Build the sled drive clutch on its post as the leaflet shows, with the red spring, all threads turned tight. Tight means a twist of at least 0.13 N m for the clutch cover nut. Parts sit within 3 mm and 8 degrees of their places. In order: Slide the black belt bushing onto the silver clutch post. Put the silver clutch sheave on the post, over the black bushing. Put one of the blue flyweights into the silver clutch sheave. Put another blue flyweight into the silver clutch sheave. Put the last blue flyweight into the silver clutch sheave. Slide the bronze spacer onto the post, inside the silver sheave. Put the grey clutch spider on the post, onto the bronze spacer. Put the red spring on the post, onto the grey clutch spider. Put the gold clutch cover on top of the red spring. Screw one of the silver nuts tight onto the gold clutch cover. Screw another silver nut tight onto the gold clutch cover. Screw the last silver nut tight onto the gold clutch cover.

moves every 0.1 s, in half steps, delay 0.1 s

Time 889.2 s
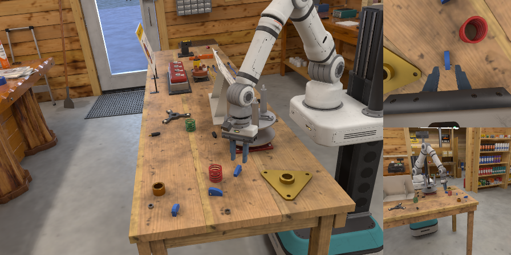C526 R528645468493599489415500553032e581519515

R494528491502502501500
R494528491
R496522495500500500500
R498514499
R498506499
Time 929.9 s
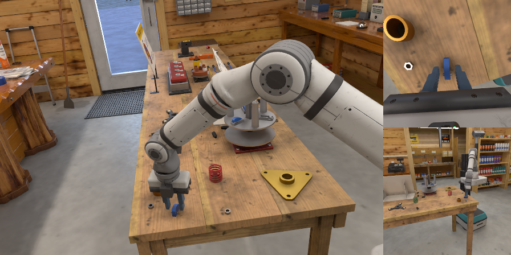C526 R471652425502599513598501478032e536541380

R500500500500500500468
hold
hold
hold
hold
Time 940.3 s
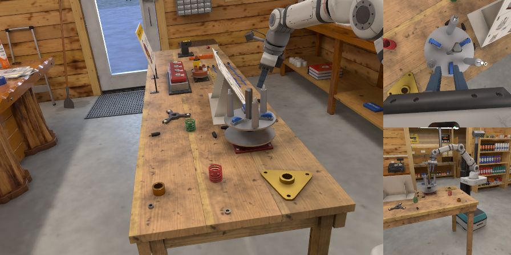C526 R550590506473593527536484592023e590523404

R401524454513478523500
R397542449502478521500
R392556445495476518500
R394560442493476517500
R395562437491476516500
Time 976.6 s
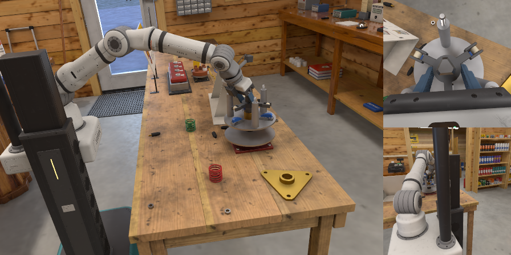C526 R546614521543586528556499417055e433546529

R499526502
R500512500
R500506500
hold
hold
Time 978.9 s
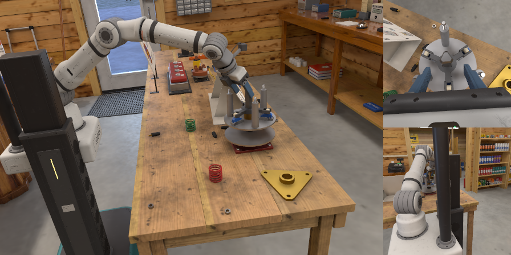C526 R542598518546585528556497417067e427537529

R490392515500498490500
R484412530500496493500
R476438549501492496500
R465464566501490498500
R452492584501486503500
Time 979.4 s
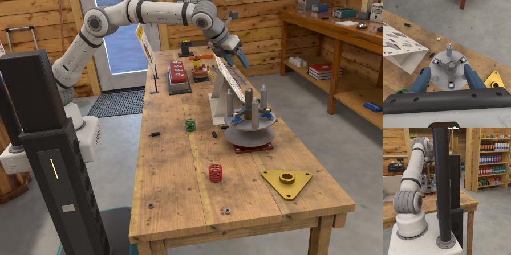C526 R538574523551581529558493419067e419527532

R444516600501484506500
R438532608503484507500
R432538609503484507500
R428538608503482507500
R425540606501482506500
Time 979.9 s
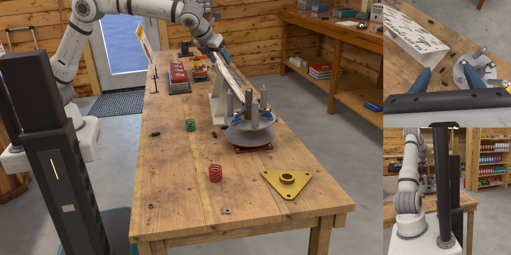C526 R523578548544582536568496427067e407515543

R421540601502482504500
R415540595502480504500
R412540590502480501500
R408542587502482501500
R410548581502482501500
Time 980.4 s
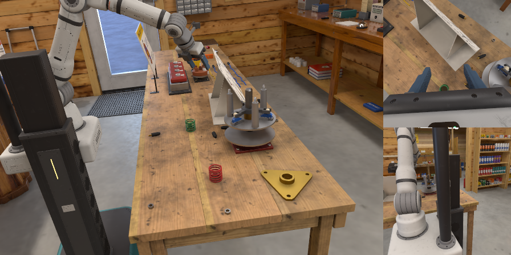C526 R502588573534583544580499440067e395507551

R416558573502482501500
R425572563503484499500
R433582556503486499500
R443590544502490501500
R454590532502492501500
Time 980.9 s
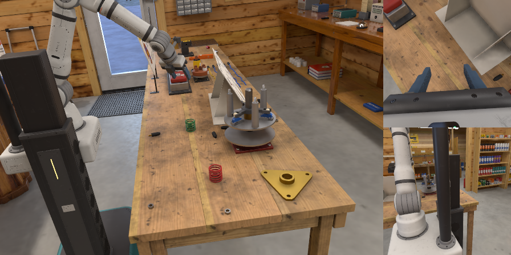C526 R481605591528582550588499452067e388504556

R465580522501494498500
R474566513501494498500
R482546509
R489530505
R495514504
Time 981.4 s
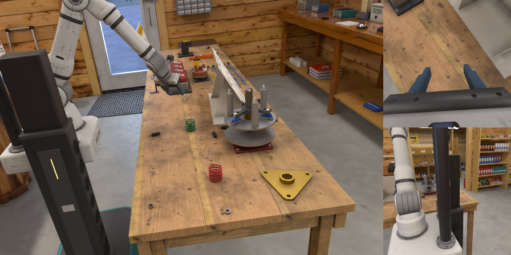C526 R472624597526582552590499457067e395507559

hold
hold
hold
hold
B498500500
B493500500
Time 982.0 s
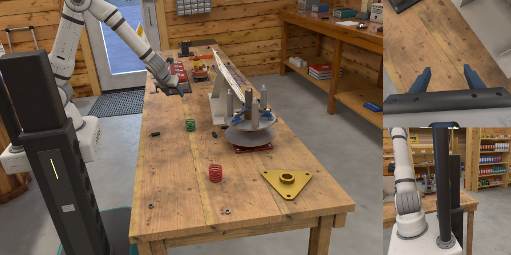C526 R471626598526582552590499457067e396508559

B488500500
B483500500
B478500500
B473500500
B468500500
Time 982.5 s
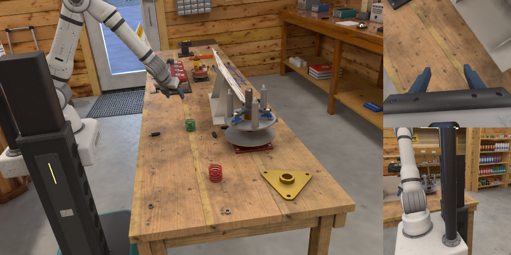C526 R473626589526582552590499457067e397508552

B463500500
B460500500
B456500500
B453500499
B450500499
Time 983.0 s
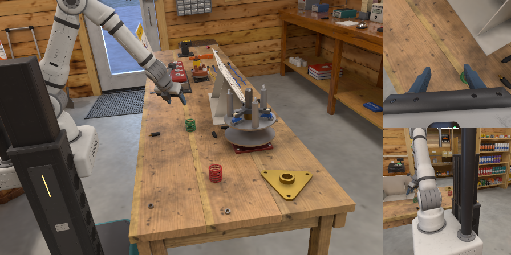C526 R475626569526582552590499457067e400508533

B447500499
B445500499
B443500499
B442500499
B441500499
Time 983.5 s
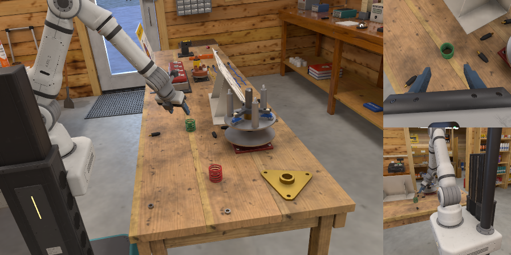C526 R478626541526582552590499457067e403508506

B442500499
B442500499
B442500499
B443500498
B445501498
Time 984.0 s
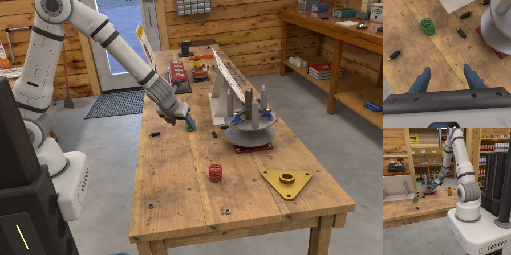C526 R482626511526582552590499457067e407508476

B448501498
B450501499
B453501500
B457501500
B461501500
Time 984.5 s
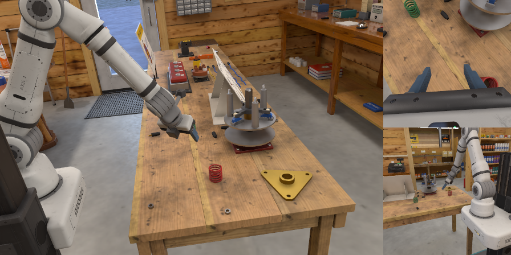C526 R485626485526581552590499456067e410508449

B464501501
B468501502
B473501502
B478501502
B483501502
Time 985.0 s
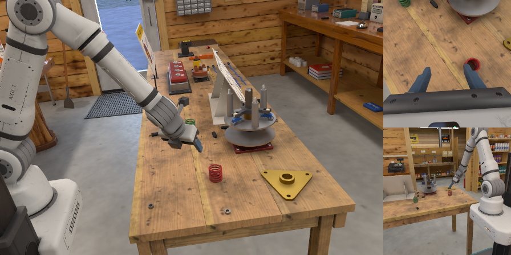C526 R488626468526581552590499456067e412508431

B489501502
B494501502
B497501503
B497501508
B494501515
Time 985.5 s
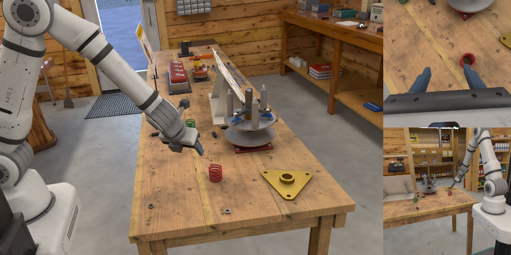C526 R488626463526582552590499456067e413508426

B490501525
B486500536
R499500502 B483500548
R499500502500498500500 B479499558
B476499568
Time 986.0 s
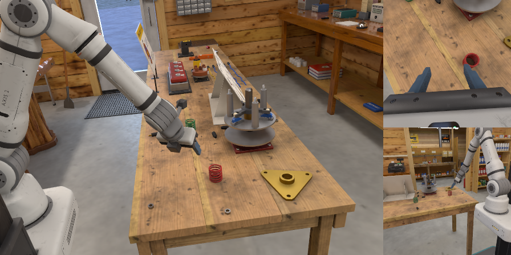C526 R485626465523582553592499462067e412508422

R500500500 B473498578
B470497588
B467495596
R500500500 B465494601
B463493606
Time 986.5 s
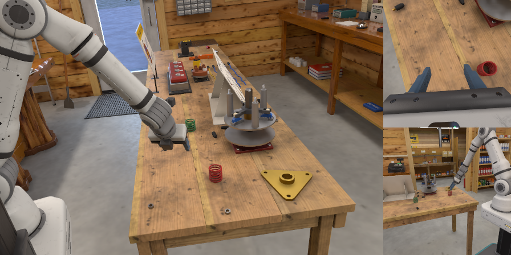C526 R474626471512582557598499481067e411508416

B460491608
B457489607
B459492604
R491496503 B458489604
B454485597
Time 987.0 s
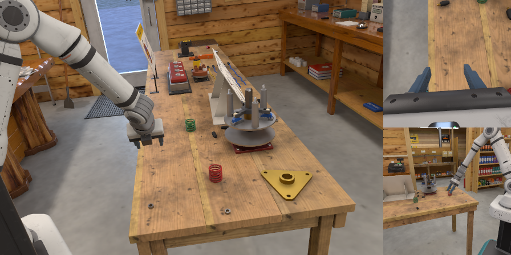C526 R448625481493582557599498514067e408508409

B457490589
B457488587
B455484583
R515506503 B458487584
B457486585
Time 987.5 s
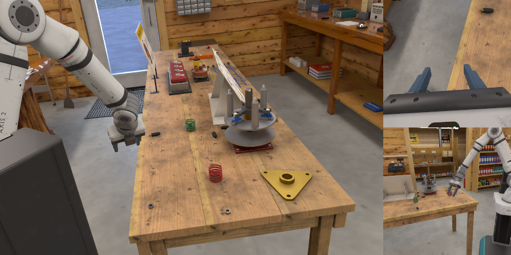C526 R427626481474582551589500546067e411508399

B456481581
B460485580
B462485577
B462480567
B466482565
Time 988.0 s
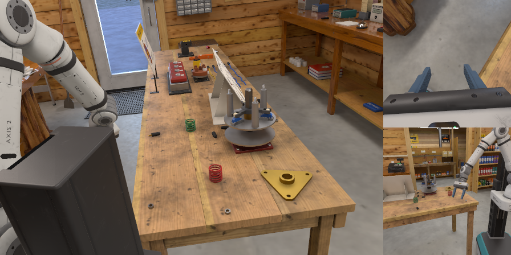C526 R407625473460582542572498570067e416508390

B470483563
B471478553
R510506510 B475479552
B479480547
B482477537
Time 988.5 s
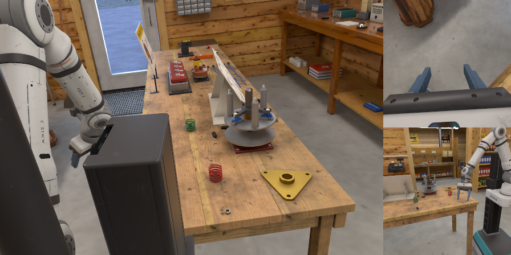C526 R395626463452582532554499584067e423508384

B486477530
R500500500 B489477524
B491475514
B495475506
B499475500
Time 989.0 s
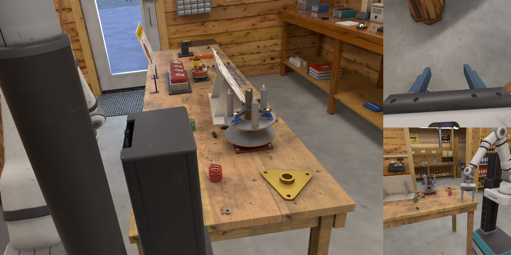C526 R391626458449582527545499589067e427508382

hold
R502500501
hold
hold
hold
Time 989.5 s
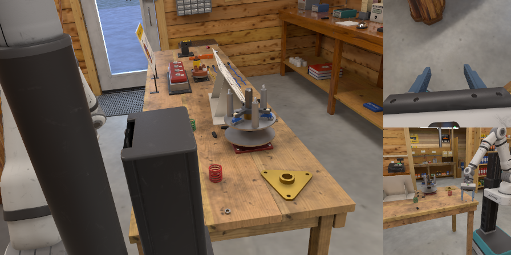C526 R390626458449582527545499589067e427508382

hold
B499500500
B496500500
B491500501
B485500501
B479500502
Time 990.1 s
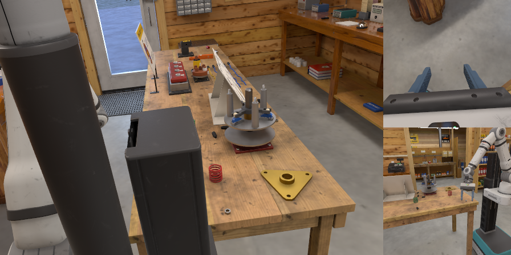C526 R392626458449582527545499589067e429508382

B474500502
B469500502
B464500501
B459501501
B455501501
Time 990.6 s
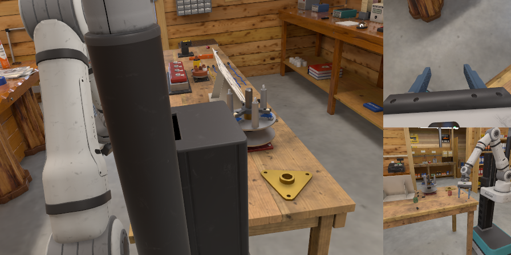C526 R407626460449582526544499590067e442508384

B452501502
B449501504
B446500505
B444500506
B442500505
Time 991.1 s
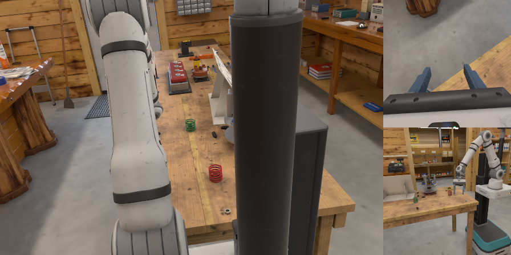C526 R432626462448582526543499590067e467508386

B442500505
B442500505
B443500504
B444499504
B446499504
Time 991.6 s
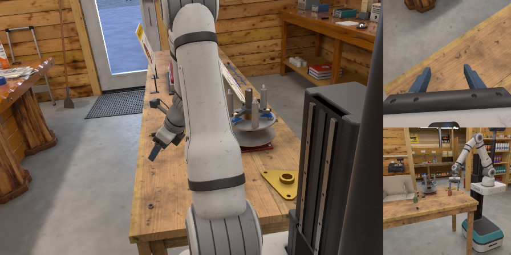C526 R460626465448582525542499591067e496508389

B448499502
B451499501
B455499500
B459499500
B463499499
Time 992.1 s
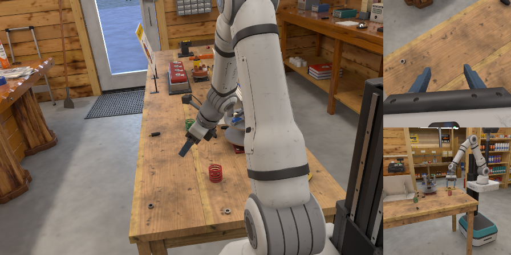C526 R484626467447582524541499591067e522508392

B468499498
B474499498
B479499498
B485499498
B491499498
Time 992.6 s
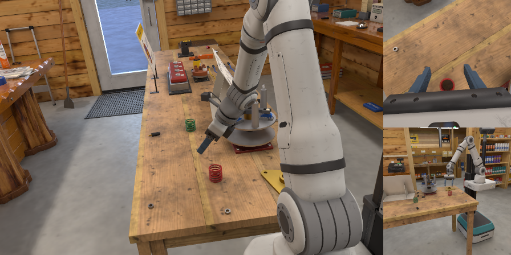C526 R497626468447582524540499591067e537508394

hold
hold
B500500500
R506506495500502500500
R514514490
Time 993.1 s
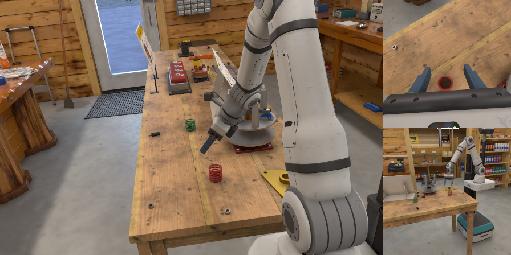C526 R499626469447582524540499591067e539508395

R520522485500504500500
R526528484500506500500
R528532480500506500500
R526530479500506500500
R521524483498506499500
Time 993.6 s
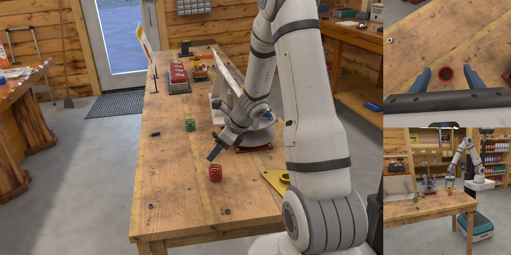C526 R505633465448581526544499590067e541509396

R516518487
R509510494500502500500
R504504498
hold
hold
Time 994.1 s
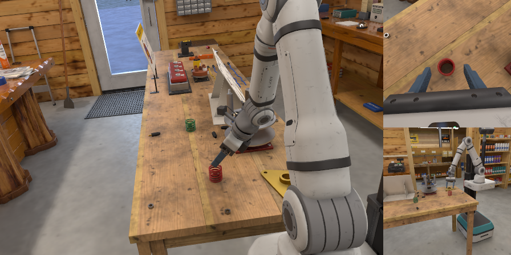C526 R508636462449581527547499588067e542509397

R498506499
R496516499
R493528500
R491538503
R487544505
R484544506
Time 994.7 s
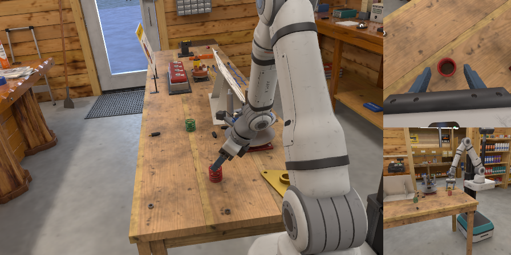C526 R507641463449582527547499588067e541512402

R487536505
R492526504
R496516502
R497508501
R497502501
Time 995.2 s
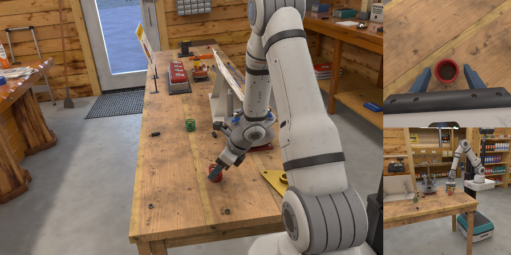C526 R504650464449582527547500588067e539517410

hold
hold
R500500500500500500460
R500500500500500500460
R500500500500500500460
R500498500500500500460
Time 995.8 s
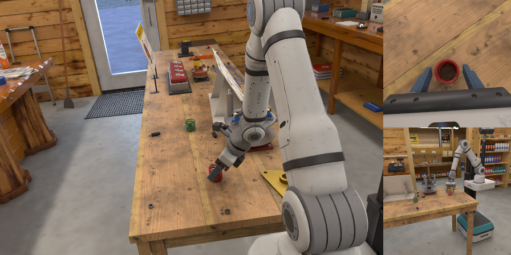C526 R503650464449581527547499588058e539518410

R500498500500500500460
R500500500500500500460
R500500500500500500490
R500500500500500500490
R500500500500500500490
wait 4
R504492505
R509482511500502500500
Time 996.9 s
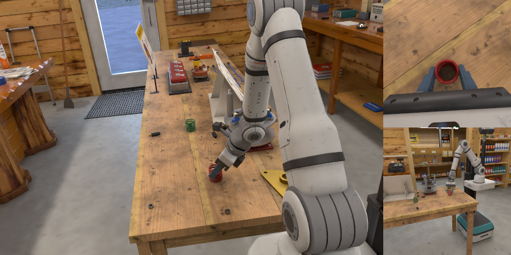C526 R503650464449582527547500588045e539518410

R514464522500504500500
R520448528500506500500
R527428538500508500500
R532412549500508500500
R537400555500508500500
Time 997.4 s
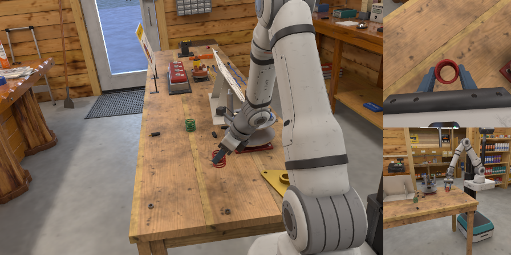C526 R508637471450582530551500586045e542513404

R540392559500510500500
R540388559500510500500
R540386559500510500500
R540388559500508500500
R540388559500508500500
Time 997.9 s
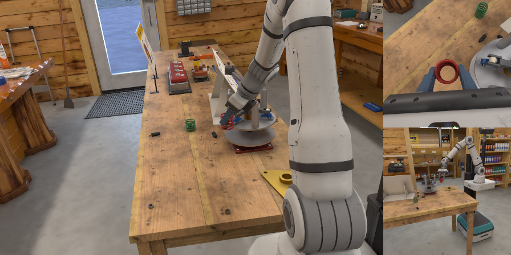C526 R519609486453582533558500582045e546507392

R540394562500508500500
R542404563502508501500
R546428568502510501500
R551450574500510500500
R552476577500508500500
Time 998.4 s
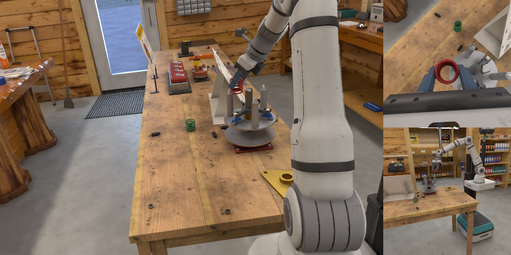C526 R530585502456582537564500577045e549507392

R549494573501508498500
R543512564503508499500
R536518554502506501500
R527520538502504501500
R517512524500504500500
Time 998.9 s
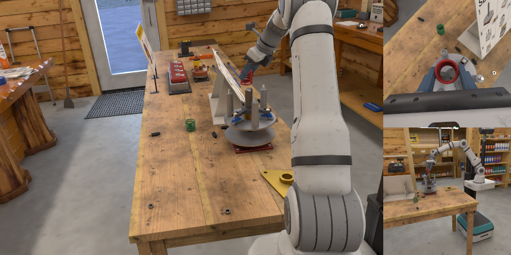C526 R541586519458582539568500573045e554515406

R506504509
hold
R500500500
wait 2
R501502498
R502504497500502500500
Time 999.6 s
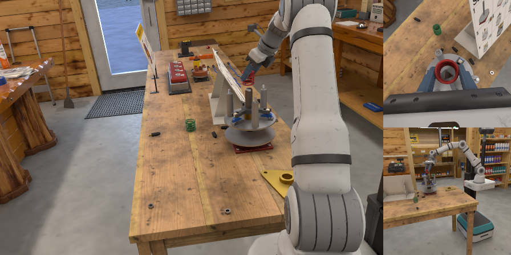C526 R542587521459582540569500572045e555517409

R503510495
R503514495501504498500
R502520497
R501522498
R500528500
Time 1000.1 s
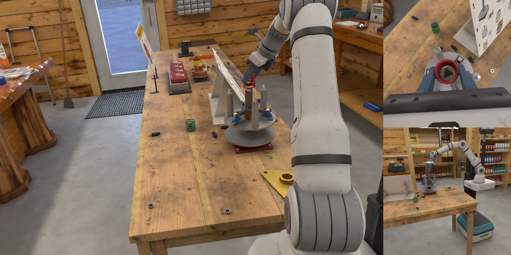C526 R543590521460582541571499571045e555517408

R500536500
R500546500
R500552500
R500554500
R500550500
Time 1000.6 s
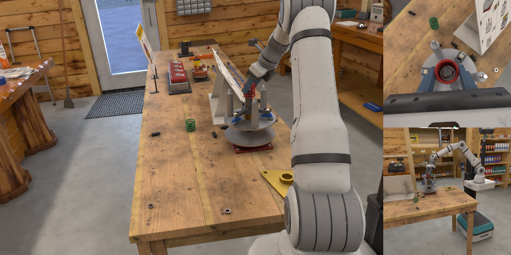C526 R543600521460582541571499571045e555519411

R500538500
R499528497
R500516500
R500508500
hold
